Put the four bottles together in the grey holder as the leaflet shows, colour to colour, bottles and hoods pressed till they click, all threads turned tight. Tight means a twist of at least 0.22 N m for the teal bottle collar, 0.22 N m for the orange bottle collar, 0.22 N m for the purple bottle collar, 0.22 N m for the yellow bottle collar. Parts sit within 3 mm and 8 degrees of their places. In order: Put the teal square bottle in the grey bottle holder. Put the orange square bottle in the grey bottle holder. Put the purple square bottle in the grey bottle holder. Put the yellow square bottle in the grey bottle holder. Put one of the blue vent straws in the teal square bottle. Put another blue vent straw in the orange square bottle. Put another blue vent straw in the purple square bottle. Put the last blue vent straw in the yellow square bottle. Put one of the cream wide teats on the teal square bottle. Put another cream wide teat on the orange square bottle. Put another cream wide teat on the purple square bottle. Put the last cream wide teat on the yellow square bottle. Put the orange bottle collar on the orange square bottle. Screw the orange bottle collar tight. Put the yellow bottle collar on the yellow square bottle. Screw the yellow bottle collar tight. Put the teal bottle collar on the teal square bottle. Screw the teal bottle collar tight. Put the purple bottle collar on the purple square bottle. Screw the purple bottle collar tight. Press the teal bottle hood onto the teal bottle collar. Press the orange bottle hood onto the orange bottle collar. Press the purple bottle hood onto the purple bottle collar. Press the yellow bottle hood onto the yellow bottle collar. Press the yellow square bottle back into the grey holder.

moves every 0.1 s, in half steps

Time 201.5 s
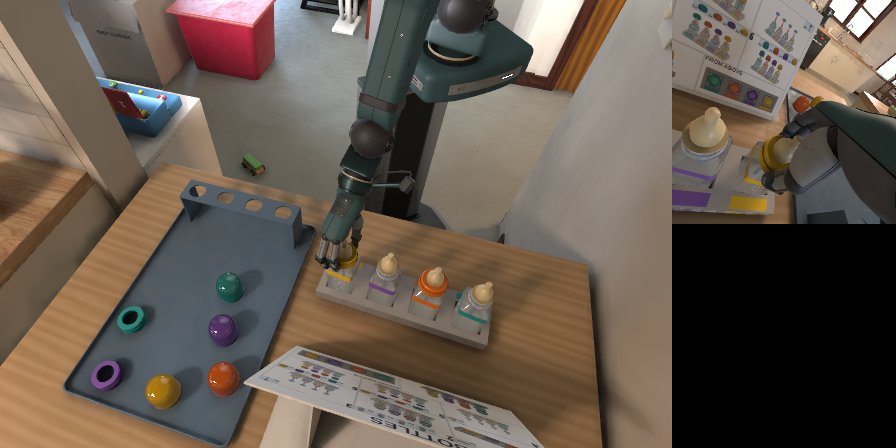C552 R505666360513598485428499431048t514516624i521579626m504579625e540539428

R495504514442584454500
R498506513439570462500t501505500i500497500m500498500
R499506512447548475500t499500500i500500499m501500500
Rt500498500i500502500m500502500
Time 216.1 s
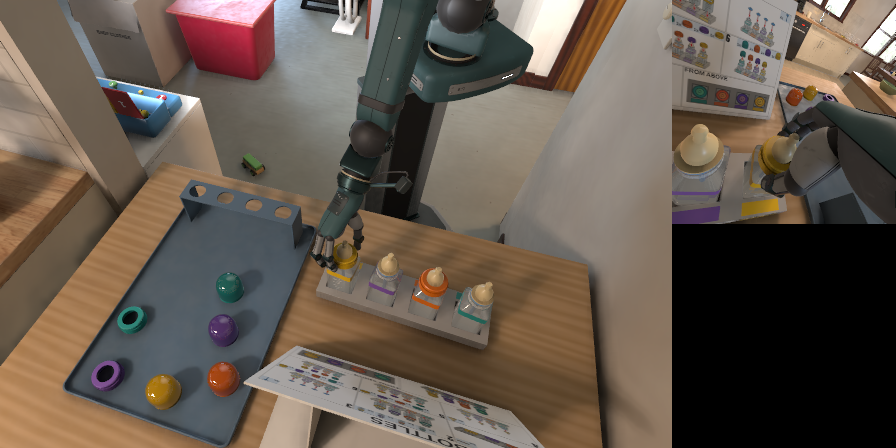C552 R505667359517597480423500436055t513512624i523581626m503583626e539540427

Ri499503500m500502500
Rt502499500
R500494500t501496500i499504500m501504500
R500472500t501496500
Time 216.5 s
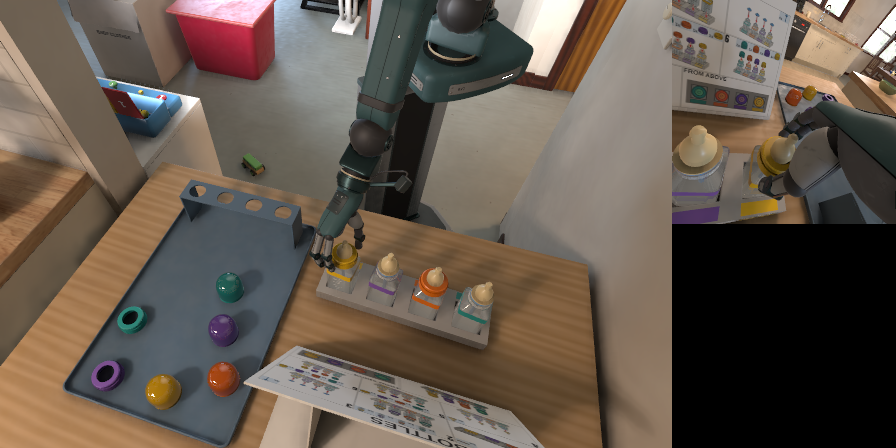C552 R505666359517597480423501437063t515508624i521586626m504586626e539540428

R500448500
R502434501
R502434501
R500458500
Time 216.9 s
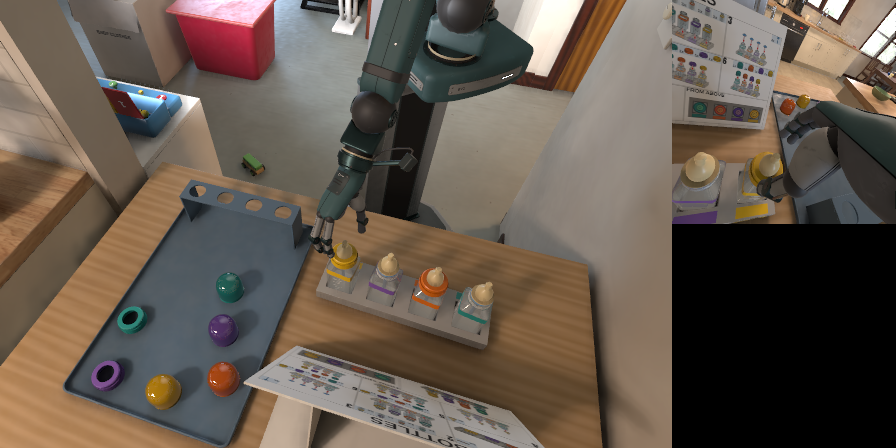C552 R505652360517597480423500437066t515506624i521587626m504588626e543532435

hold
hold
hold
R500482500
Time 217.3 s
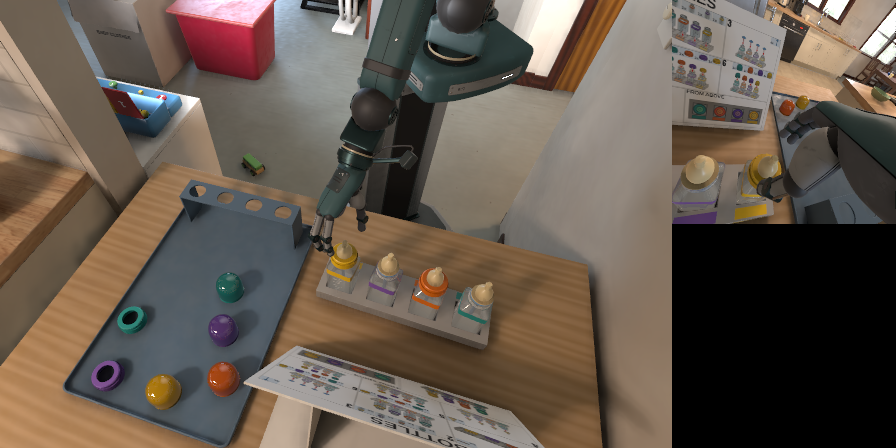C552 R505651360517597480423500437066t515506624i521587626m504588626e544531436

R500464500
R500454500
R500454500
R501472498
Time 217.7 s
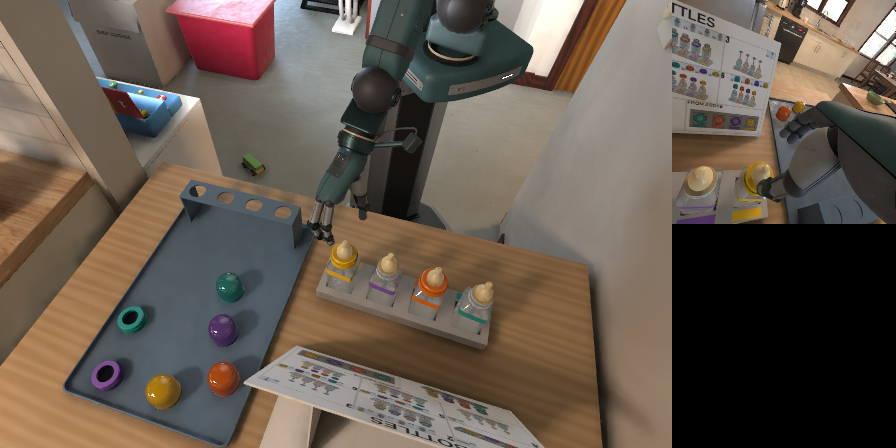C552 R505642360517597480423500437067t515506624i521587626m504588626e547527441

hold
R500500500
R500500500
hold
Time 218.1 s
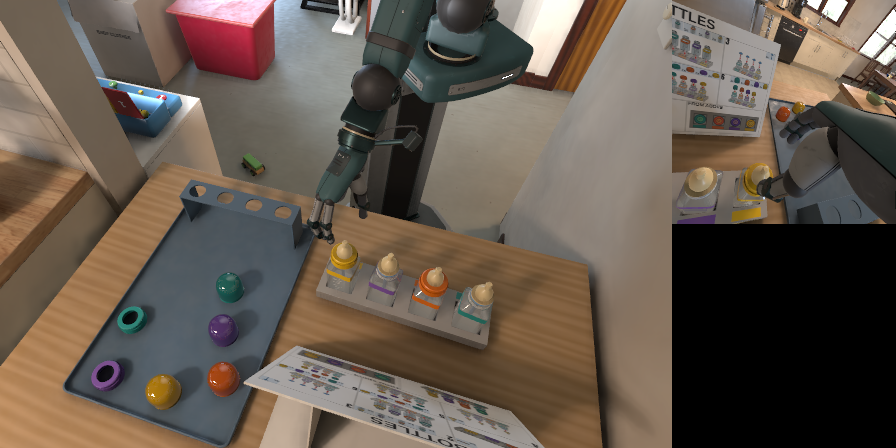C552 R505642360517597480423500437067t515506624i521587626m504588626e547527442

B499500506
B498500516
B497500528
R502500501 B495500539
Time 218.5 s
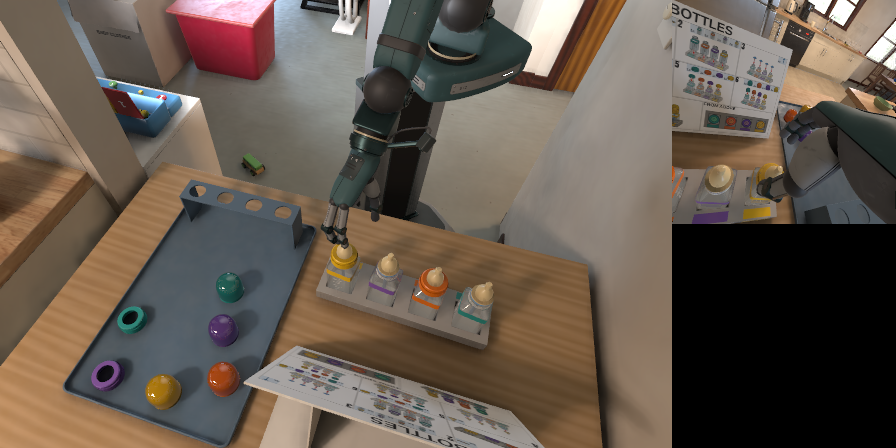C552 R513642357518597481427500432067t515506624i521587626m504588626e549527442

R503500500 B493500549
B492500557
B491499564
B491499570
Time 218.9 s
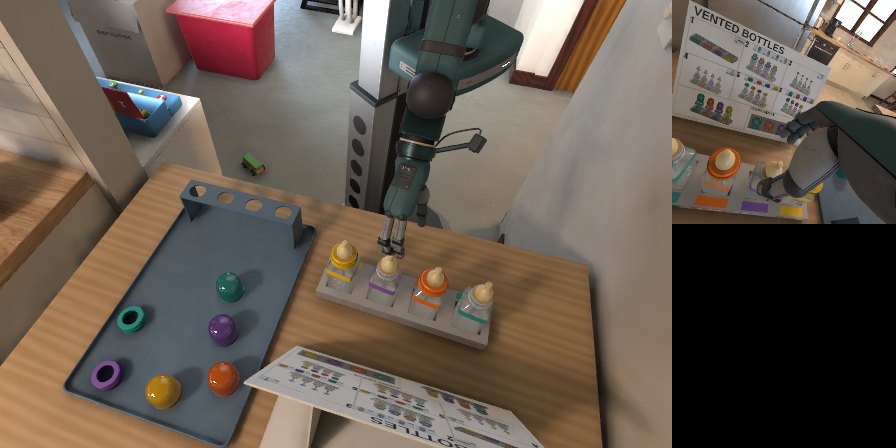C552 R537642353521597485440500420067t515506624i521587626m504588626e557527443

B490499574
B490499576
R502500501 B490499576
B490499576
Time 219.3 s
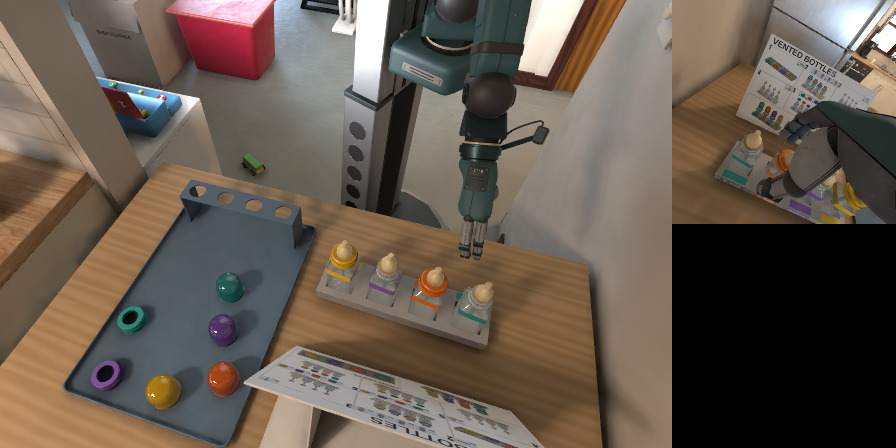C552 R568642355524597490461500408067t515506624i521587626m504588626e566527447

B490499573
R500498500500500500500 B491499568
B491499563
R501500498 B492499555
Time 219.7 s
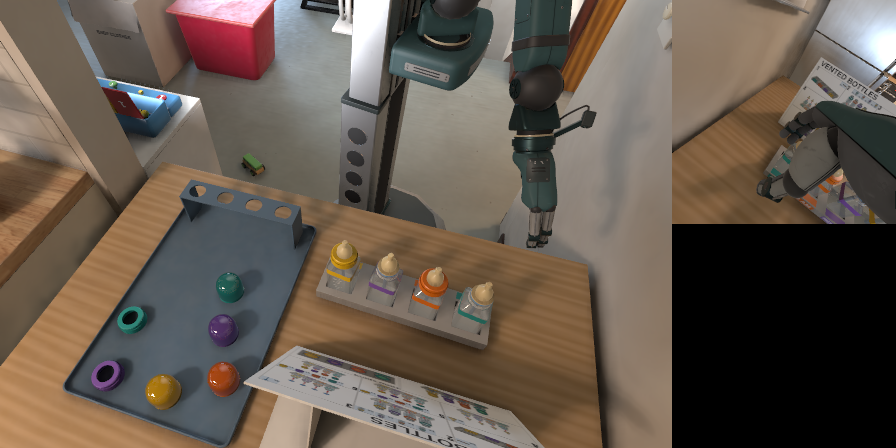C552 R594642362526597495481500402067t515506624i521587626m504588626e573527452

B494500546
R498500499 B496500536
B497500525
B498500514
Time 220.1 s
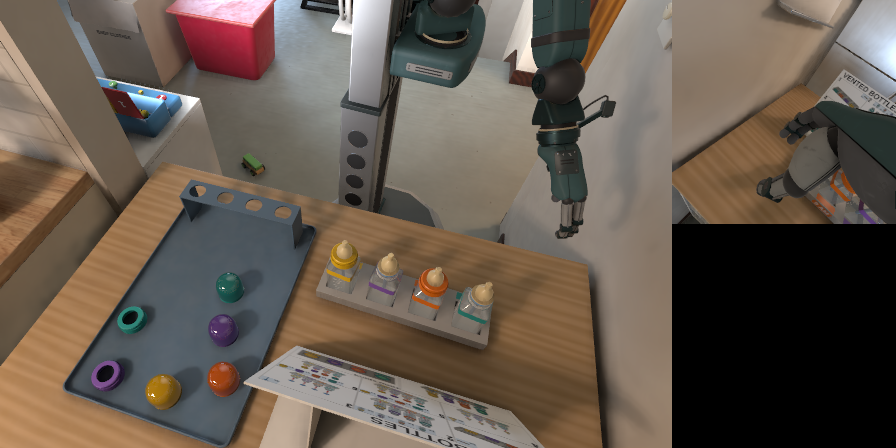C552 R605642367526597498490500400067t515506624i521587626m504588626e577527455

R498500499 B497500506
B490500507
B479499515
B467499525
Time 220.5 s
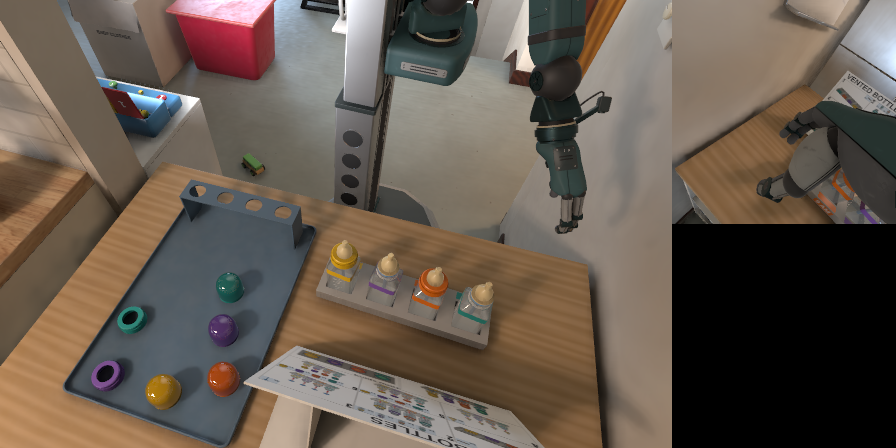C552 R605642371526597499494500400067t515506624i521587626m504588626e574527457

R497498505 B458499530
B449498537
B443498543
R499498502 B439497546
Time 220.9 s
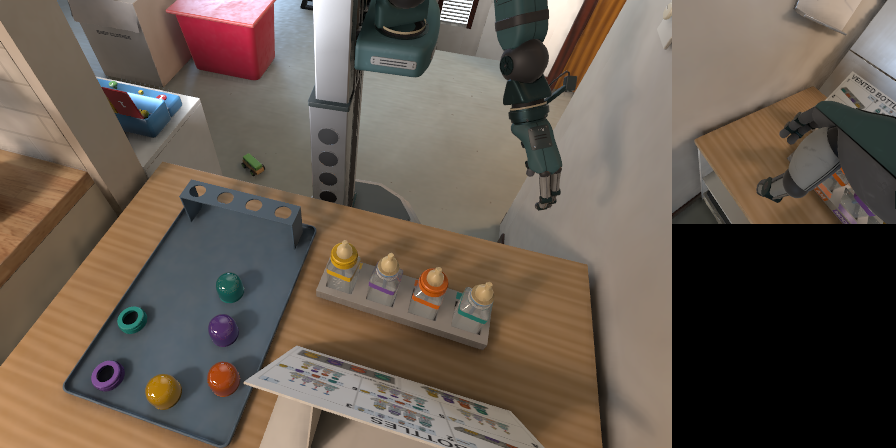C552 R598642385526597502506500400067t515506624i521587626m504588626e558527467

B437497548
B436497547
B439497545
B444498543
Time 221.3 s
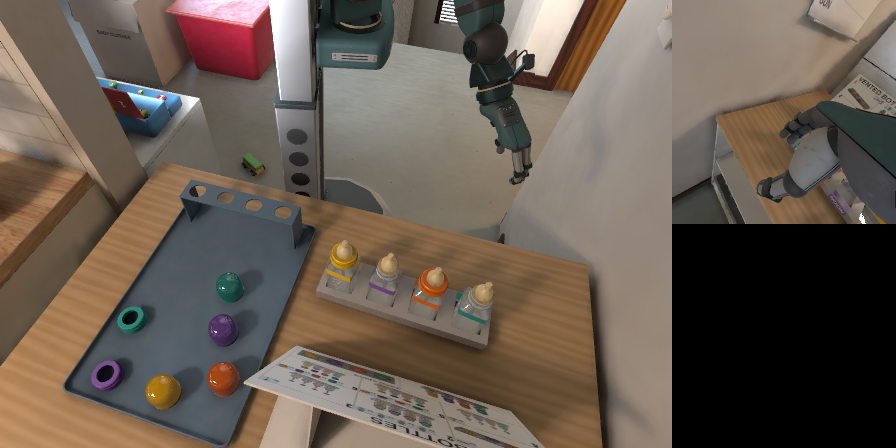C552 R588641401525597506521500402067t515506624i521587626m504588626e537527476

B450498537
B459499531
B470499523
B481499514
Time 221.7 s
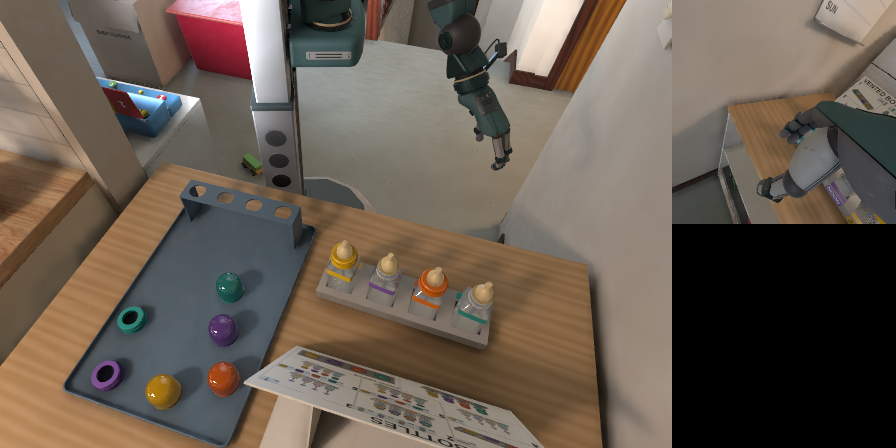C552 R581641410525597508529500404067t515506624i521587626m504588626e522527480

R504502498 B492499506
hold
hold
hold
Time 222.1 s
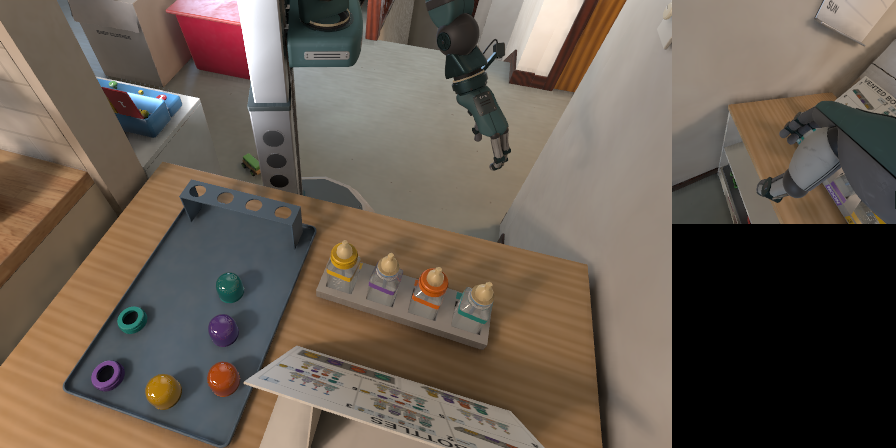C552 R580642409525597508530500404067t515506624i521587626m504588626e520527480

hold
hold
R500500500
hold
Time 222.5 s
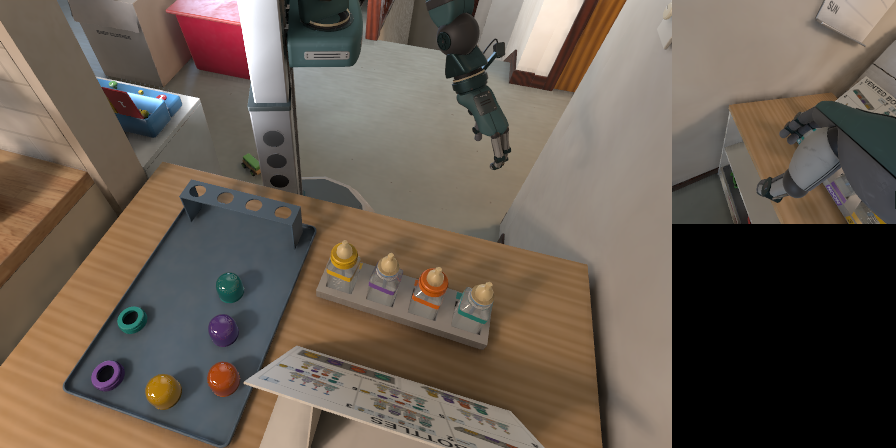C552 R581642410525597508530500405067t515506624i521587626m504588626e520527480

hold
B500500500
B500500496
B501500489
B502500481
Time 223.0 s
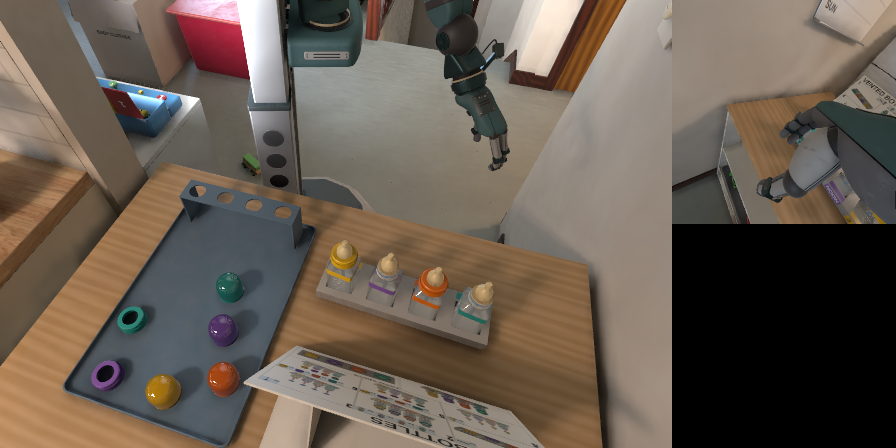C552 R579642408525597508528500404067t515506624i521587626m504588626e520527479

B502500474
B502500467
R498500499 B503500460
B503500454
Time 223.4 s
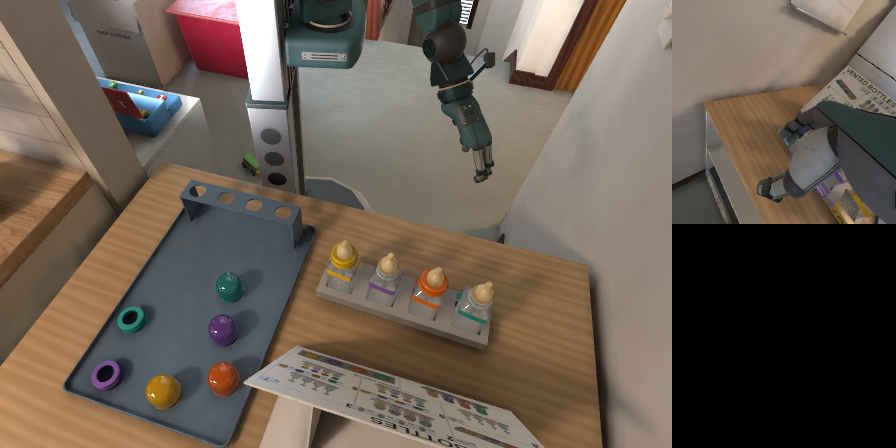C552 R569642399525597505519500402067t515506624i521587626m504588626e517527476

B504500448
R498500499 B504500443
B505500437
B505500432
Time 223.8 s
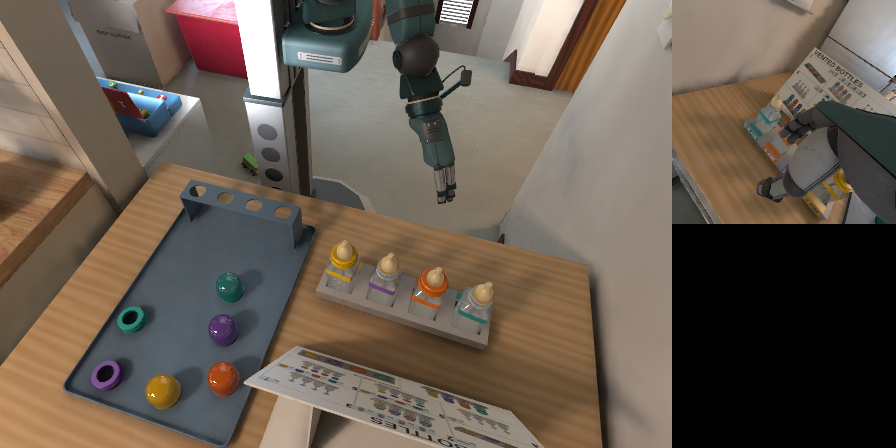C552 R549642385526597501501500400067t515506624i521587626m504588626e512527469

B505500429
R500500500500500500500 B505499425
B505499421
B506499420
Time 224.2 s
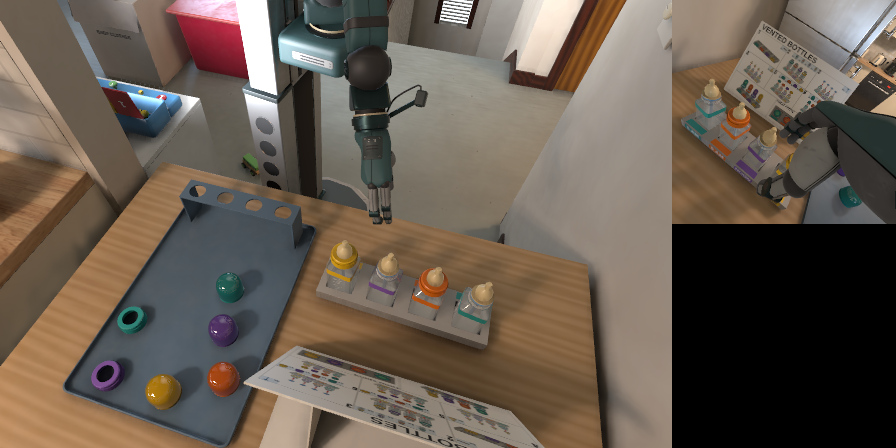C552 R521642372525597495478500402067t515506624i521587626m504588626e503527463

R497500500 B506499419
B506499419
B506499418
B506499419
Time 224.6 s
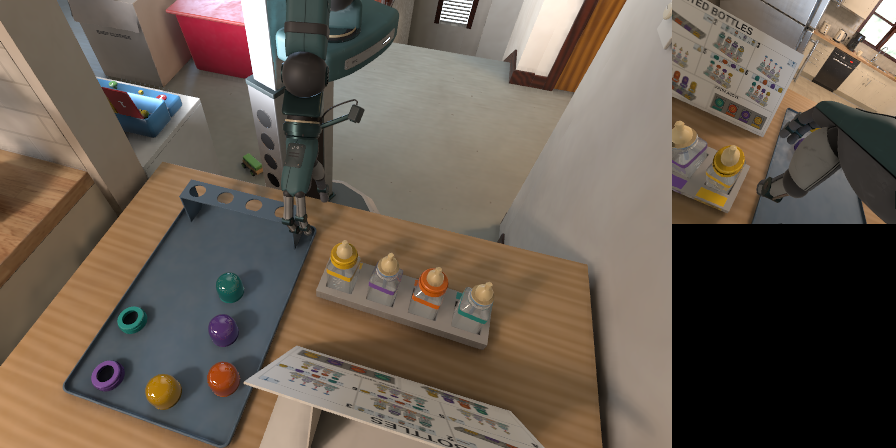C552 R486642366523597489454500411067t515506624i521587626m504588626e493527458

B505499421
B505499422
B505499425
B505499429
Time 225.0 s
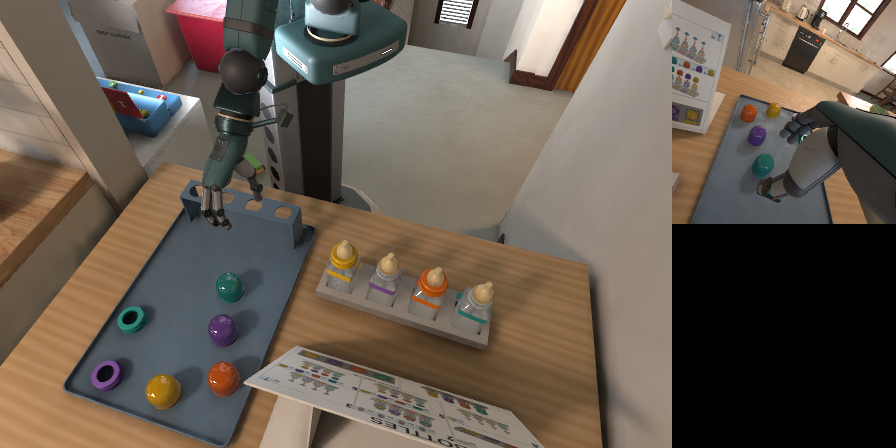C552 R453642369520597483434500424067t515506624i521587626m504588626e482527457

B505499432
R500500500 B504499437
B504499442
B503499448
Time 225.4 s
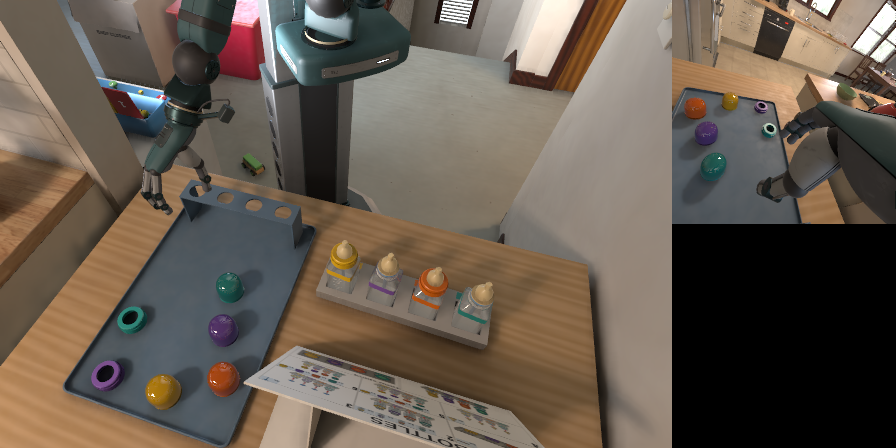C552 R428642377516597480421500439067t515506624i521587626m504588626e473527457

B503499455
R502498501 B503499460
B502499467
R501500498 B501499475
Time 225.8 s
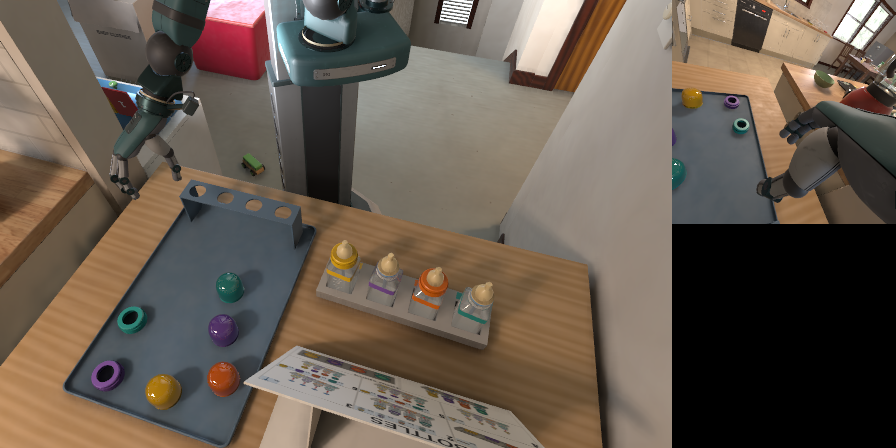C552 R413642384513597478414500449067t515506624i521587626m504588626e467527459

B501499482
B500499489
R501500498 B501499493
B504499485
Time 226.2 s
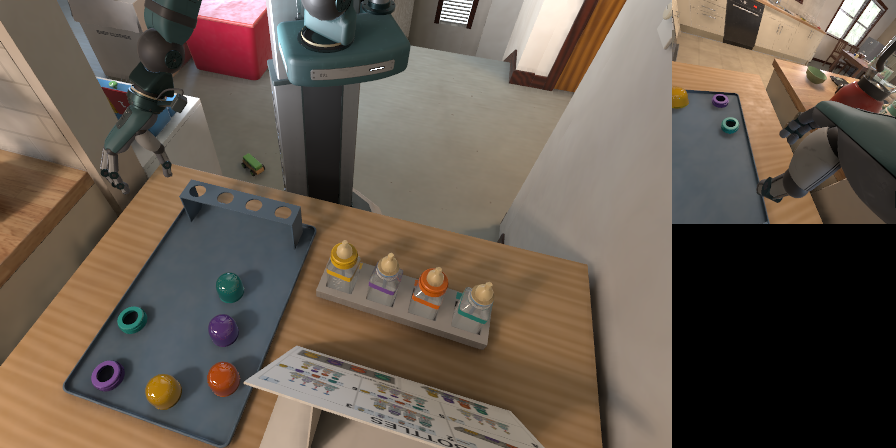C552 R408642387513597477412500452067t515506624i521587626m504588626e465527459

B508499472
R498502499 B510499467
B509499475
B504499490
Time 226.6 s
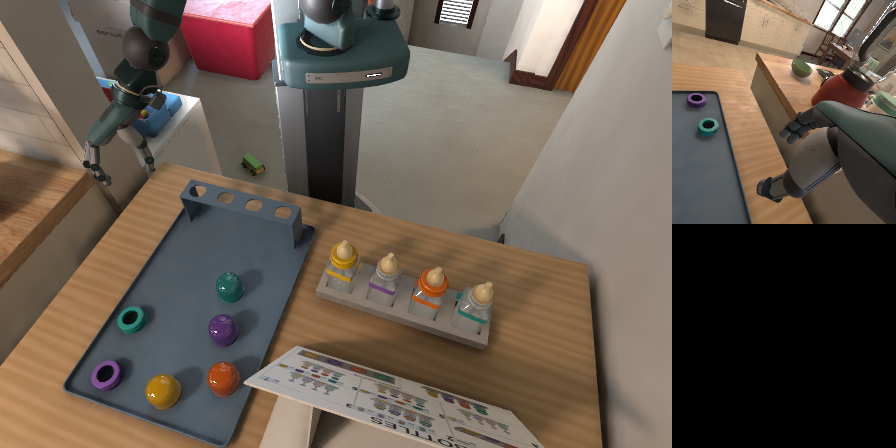C552 R398642391511597476408500461067t515506624i521587626m504588626e462527458

R502498501
hold
hold
hold
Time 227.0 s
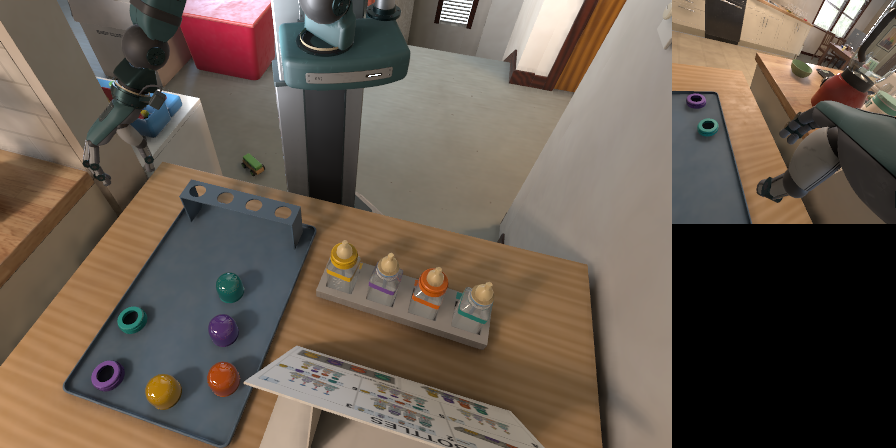C552 R398642390511597476408500460067t515506624i521587626m504588626e462527458

hold
hold
hold
hold
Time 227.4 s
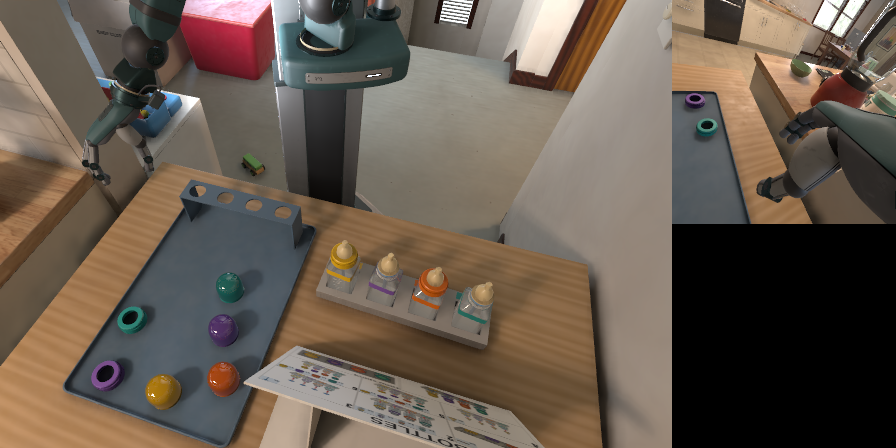C552 R398642391511597476408500461067t515506624i521587626m504588626e462527458

R501502496 B500500500
R500514478502492501500
R499528456505484503500
R496540436507478507500
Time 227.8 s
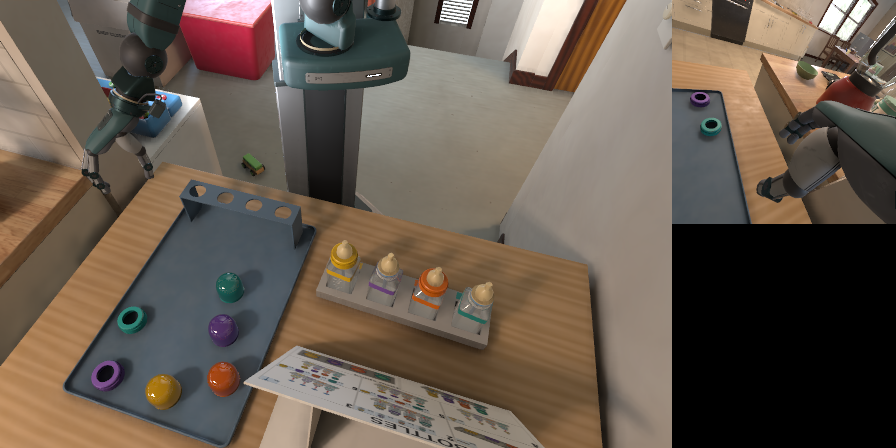C552 R398645386510597479410500456067t515506624i521587626m504588626e460530454

R498546426510472510500
R499546424512468511500
R501544425511468512500
R502542428511470512500
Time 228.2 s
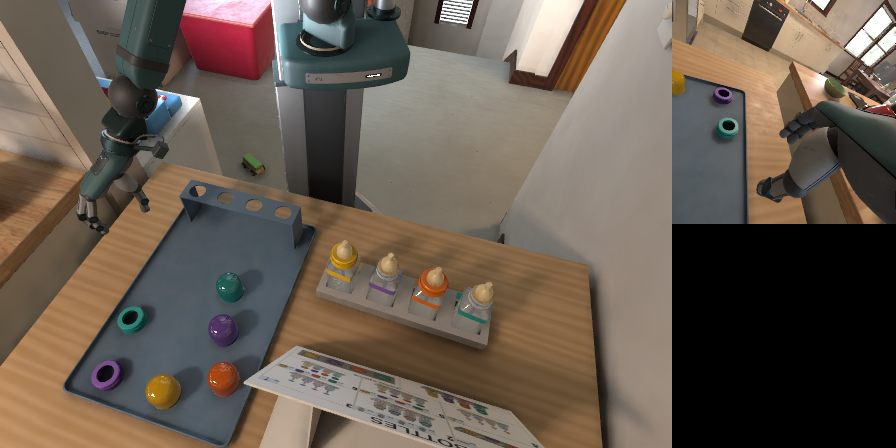C552 R397655370506599490423498436067t515506624i521587626m504588626e454540442

R502542431511470512500
R502542431510470514500
R502542431510468514500
R502544428510468514500
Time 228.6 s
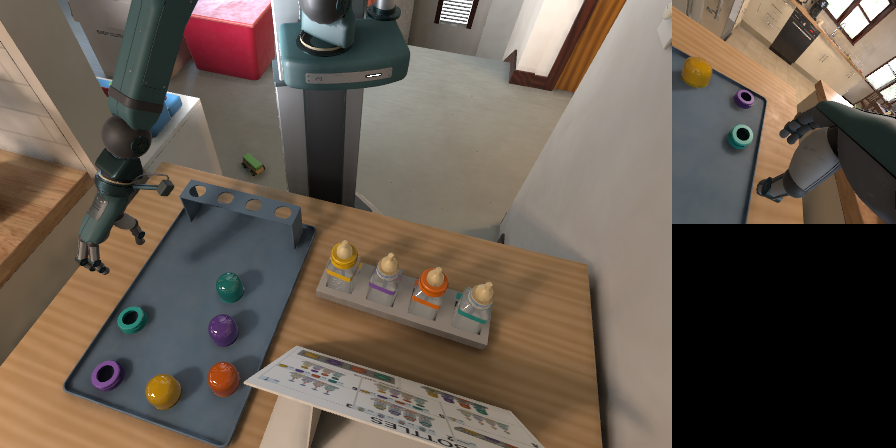C552 R397664355498600499440498420067t515506624i521587626m504588626e451551432

R501548425510470514500
R503552426508472513500
R501554432506476512500
R503550453504482508500
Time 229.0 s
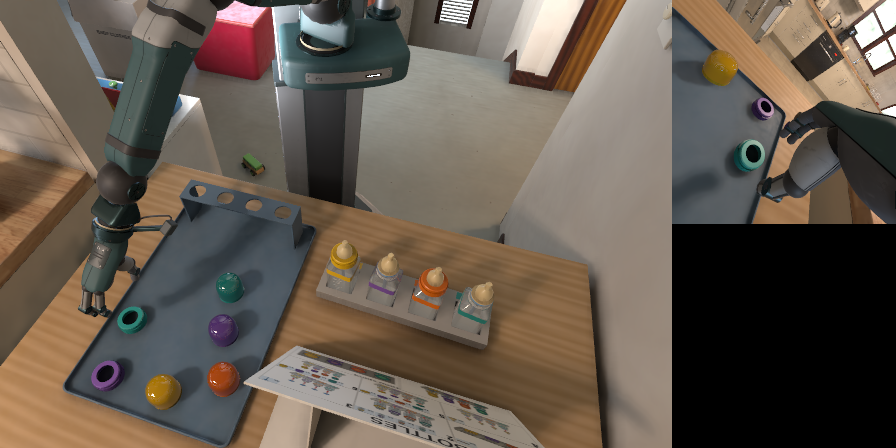C552 R397676340488599505459500409067t515506624i521587626m504588626e450568422

R502540477503490507500
R501522491500496503500
hold
hold
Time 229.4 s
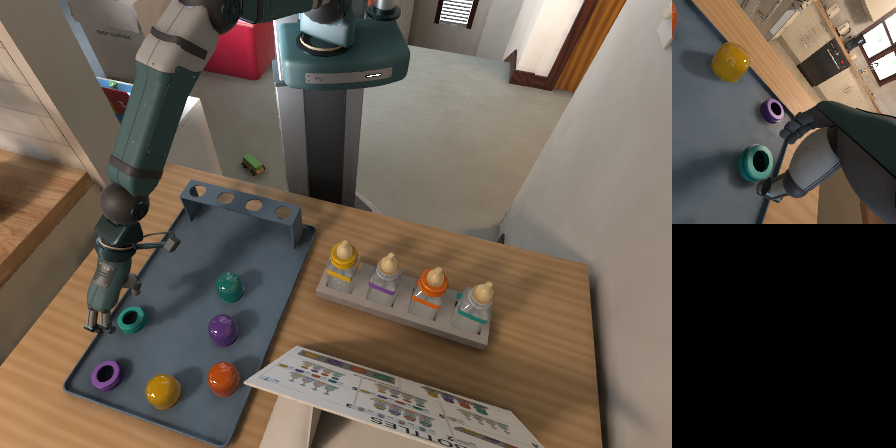C552 R397681337486599506463500407067t515506624i521587626m504588626e449574419

hold
R500526500
R500550503t500506500i500497499m500495499
R499556502
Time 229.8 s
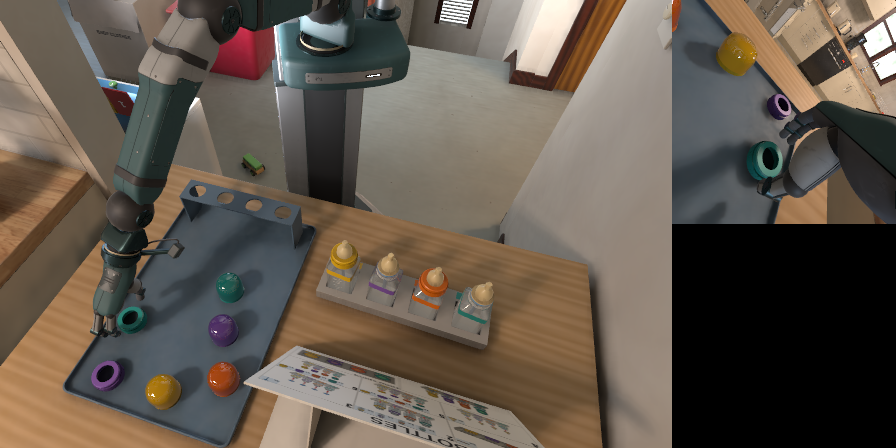C552 R397688337486599506463501407062t515509624i521585625m504585625e449577418

R500546500t500506500i500496500m500495500
R502526501t500505500i500495500m500495500
Rt500504500i500495500
R500500500t500504500i500495500m500495500
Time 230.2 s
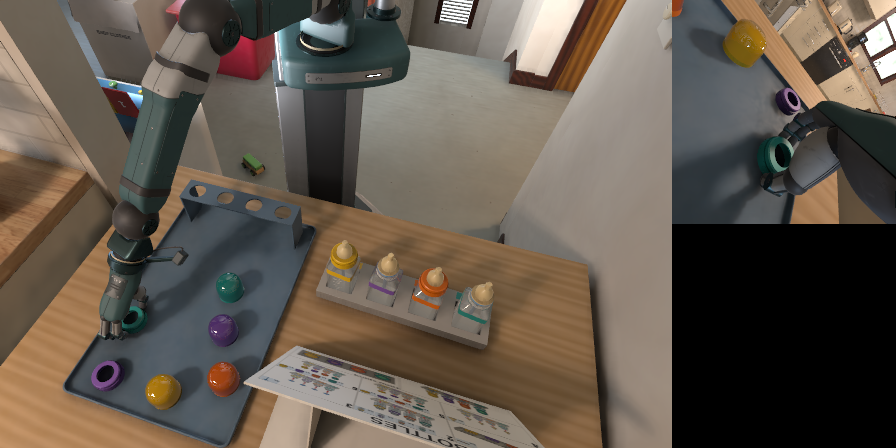C552 R397693337486599506463500407051t515514624i521580625m504580625e448582417

Rt500504500i500495500m500495500
Rt500499500i500499500m500501500
Rt500506500i500497500m499500500
R502496501t501513498i500494499m500498499
R510476500500498500500t501517498i500491499m500495499
R523454499500496500500t501515498i500490499
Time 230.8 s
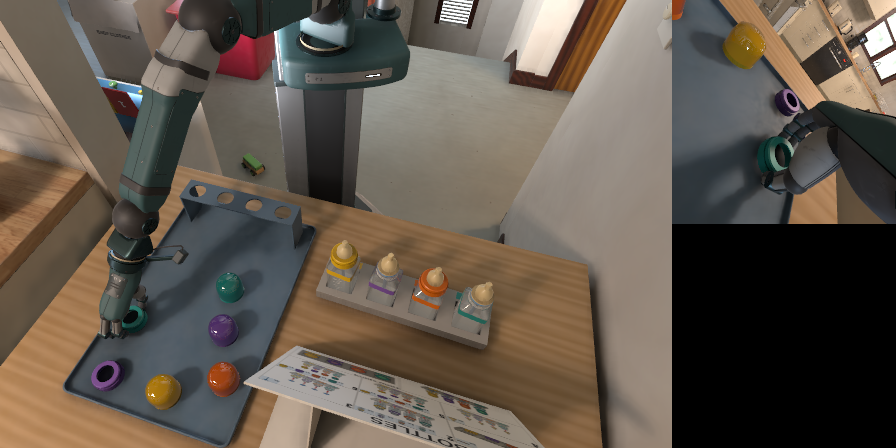C552 R398691337485599506464500407048t515516624i521579625m504579625e449580417

R549444500500492500500t501515498i499488499m500493499
R575448501500490500500
R592460501500486500500
R602468501500484500500t501516497
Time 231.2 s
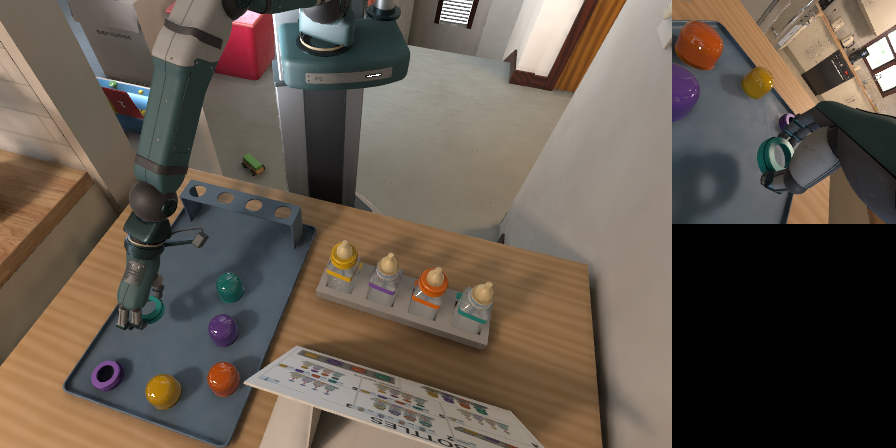C552 R412680337484599504471499404047t515516624i521578626m504578625e456566419

R606472498501484498500
R608472500501484498500
R608472500501484498500
R610472499501482498500
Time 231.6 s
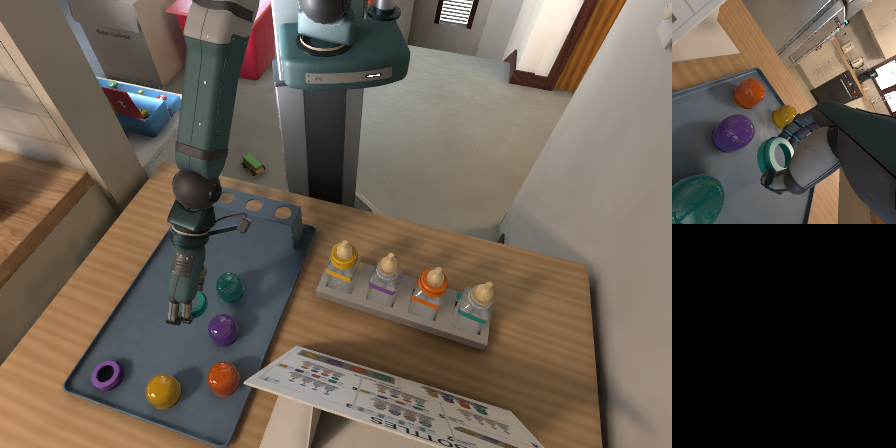C552 R435674337484599502483500401047t515516624i521578626m504578625e467556419

R609472498501482498500
R609472498501482498500
R608472500501482498500
R608472500501480498500
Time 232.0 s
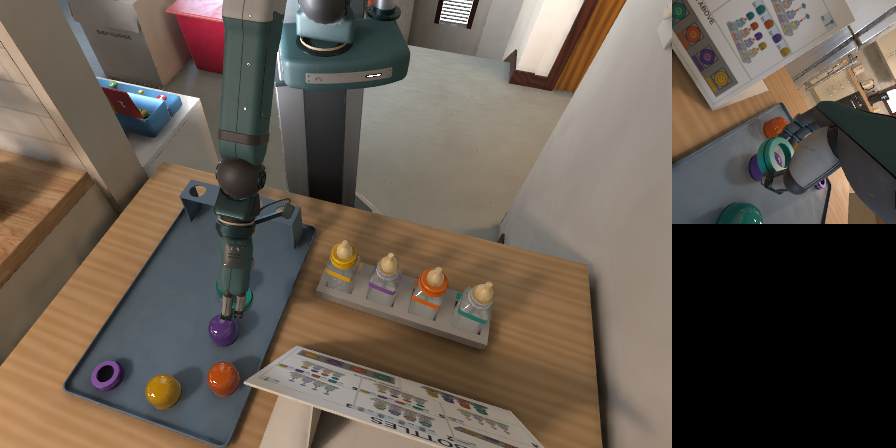C552 R459668337484599500497500400047t515516624i521578626m504578625e478548421

R609472501500480500500
R610472499500480500500
R610472499501480498500
R609474501501480498500
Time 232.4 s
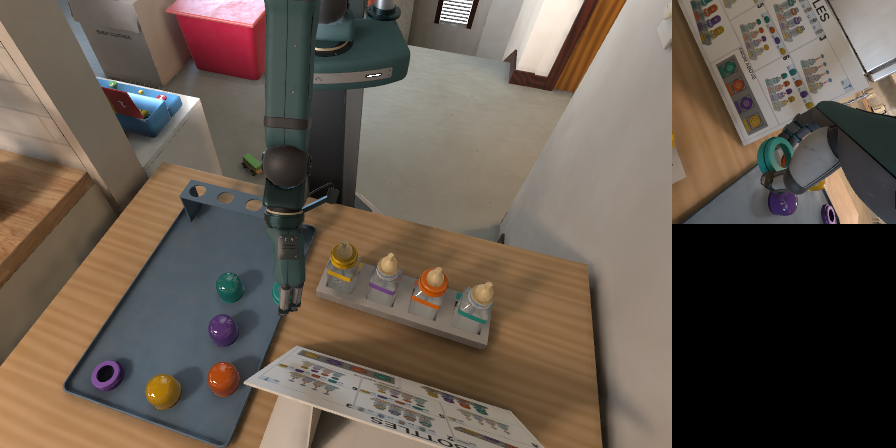C552 R482662337484599498512500401047t515516624i521578626m504578625e488543424

R608472500501480498500
R608472500501480498500
R609472501500480500500
R611472502500480500500
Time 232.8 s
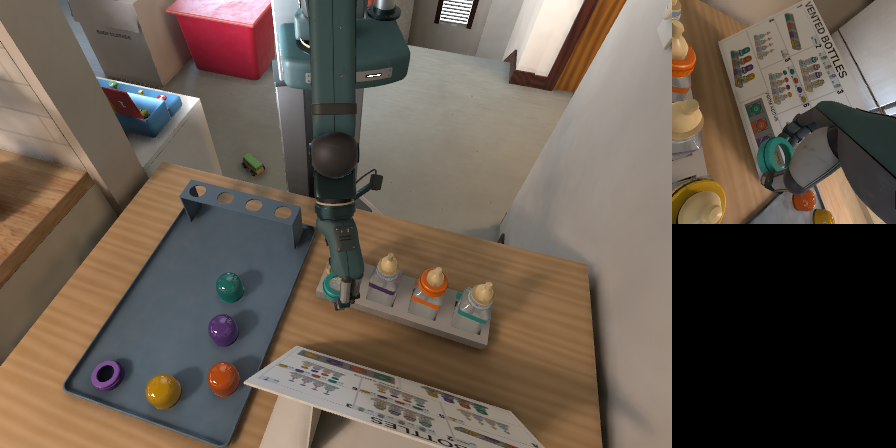C552 R505655337484599496527500404047t515516624i521578626m504578625e498540427

R609472501501480498500
R609472501501482498500
R609472501498482499500
R609472501498482499500
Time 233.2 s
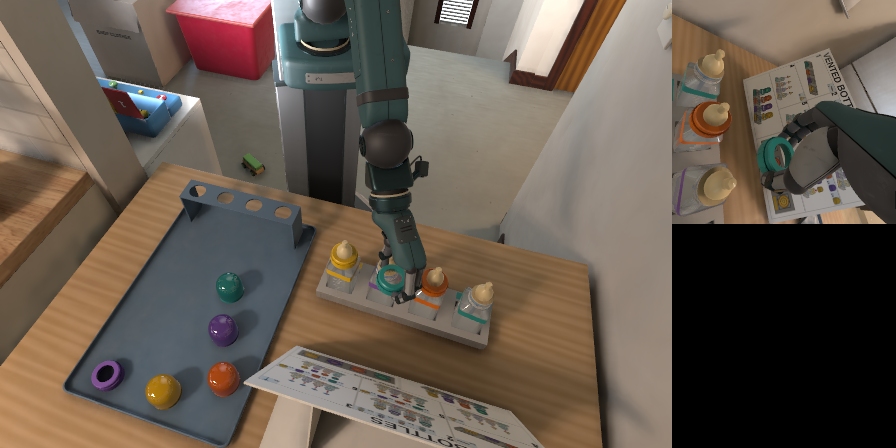C552 R528649337485599494541500409047t515516624i521578626m504578625e506538430

R609472501500482500500
R609472501500482500500
R608474502500482500500
R605478503500484500500
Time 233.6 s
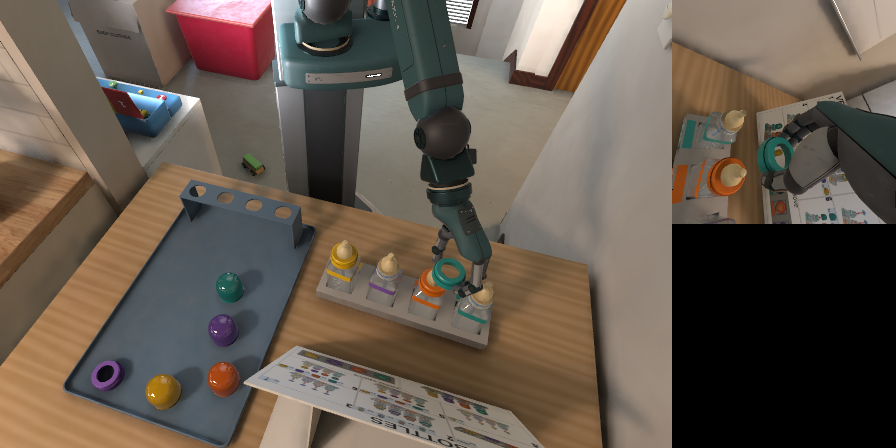C552 R552643337486599492554500416047t515516624i521578626m504578625e515539431

R595496503500486500500
R577516502500488500500
R550530501
R526534501498498499500
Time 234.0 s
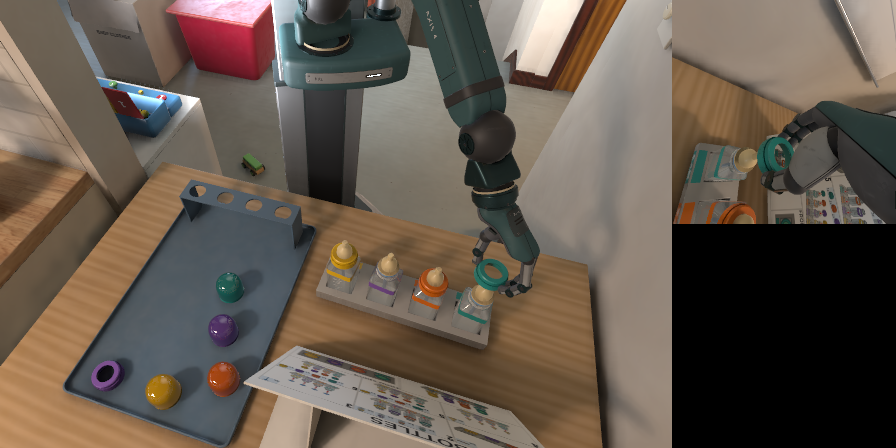C552 R568646337487599491561501421047t515516624i521578626m504578625e522544429

R510522502498498499500
hold
hold
R500500500
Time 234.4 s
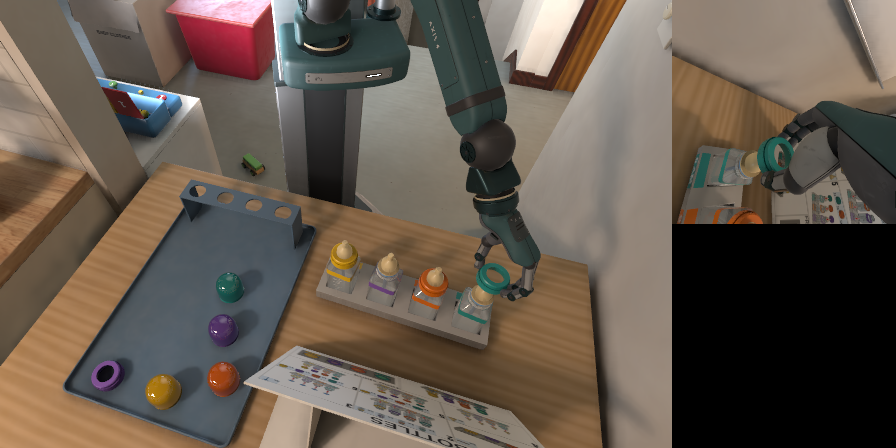C552 R569648337487599490562500421047t515516624i521578626m504578625e523546428

R500504500501502498500
R498520499506506499500
R498540499508508499500
R500556497
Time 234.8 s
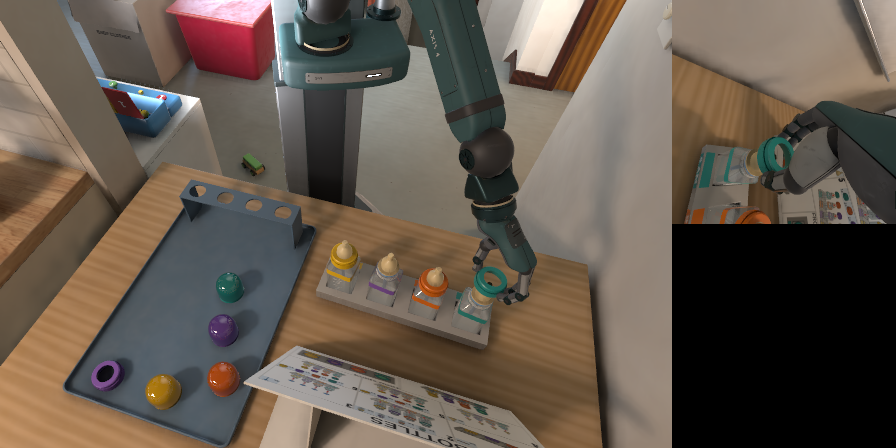C552 R569653337488599494559503419047t515516624i521578626m504578625e524549426

R500560497
R500550500
R499536502
R499518502
